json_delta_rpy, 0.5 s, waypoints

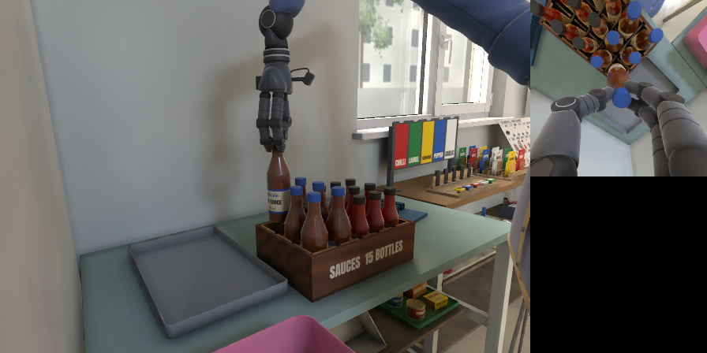R 631 -51 310, 1 3 -100, -18 98 2, 13, tips 0 -18 175, 15 18 177, -15 18 177. Base. Camera 261 600 387, 52 -83 -21, -85 -52 -4

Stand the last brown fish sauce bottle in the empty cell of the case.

{"arm": {"position": {"x": -0.3, "y": 0.8, "z": 5.5}, "grip": 0.00, "thumb": {"thumb_x": 0.0, "thumb_y": 23.5, "thumb_z": -11.0}, "index": {"index_x": 0.0, "index_y": -19.8, "index_z": -8.2}, "middle": {"middle_x": 0.0, "middle_y": -19.0, "middle_z": -7.5}}}
